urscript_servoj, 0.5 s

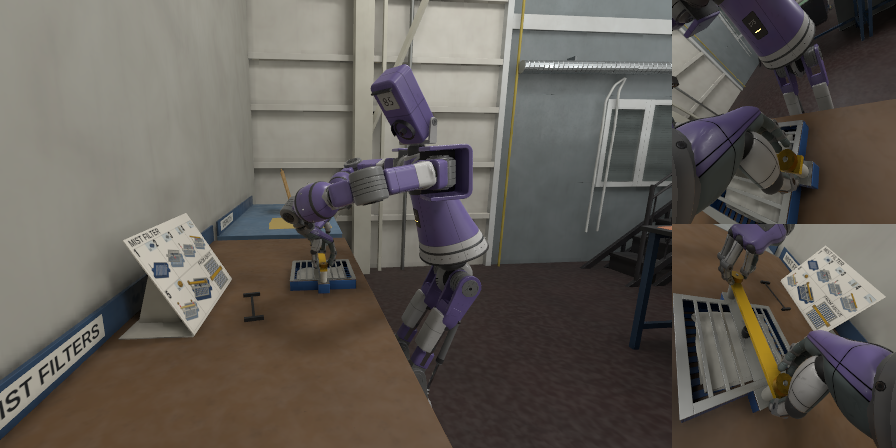R joints 110 60 -116 127 48 -40 45, 411 -134 103, -1 -1 -100, 76 64 -1, 43, tips 15 18 124, 24 75 126, 6 76 125, -10 41 64. L joints 105 38 -105 84 125 -81 -107, 417 134 104, 0 1 -100, 83 55 0, 42, tips 15 -18 124, 23 -75 126, 6 -76 126, -10 -41 63. Torso joints 485. Base. Camera 481 1252 465, -9 -98 -19, -100 10 0
servoj([1.9207, 1.0548, -2.0294, 2.2156, 0.8396, -0.7002, 0.7840]) # right
rq_move(141) # right
set_thumb([0.015, 0.018, 0.124]) # right
set_index([0.024, 0.075, 0.126]) # right
set_middle([0.006, 0.076, 0.125]) # right
set_ring([-0.010, 0.041, 0.064]) # right
servoj([1.8257, 0.6558, -1.8332, 1.4738, 2.1828, -1.4200, -1.8732]) # left
rq_move(143) # left
set_thumb([0.015, -0.018, 0.124]) # left
set_index([0.023, -0.075, 0.126]) # left
set_middle([0.006, -0.076, 0.126]) # left
set_ring([-0.010, -0.041, 0.063]) # left
set_torso([0.485])
set_base([0.000, 0.000, 0.0000])

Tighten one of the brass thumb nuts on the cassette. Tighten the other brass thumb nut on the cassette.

servoj([2.0360, 0.9969, -2.1376, 1.9836, 1.8106, -0.5345, -0.5554]) # right
rq_move(143) # right
set_ring([-0.010, 0.040, 0.066]) # right
servoj([1.8413, 0.8600, -1.8597, 1.6853, 2.1703, -1.0397, -1.4030]) # left
set_ring([-0.010, -0.041, 0.066]) # left
set_base([0.000, 0.000, -0.0001])
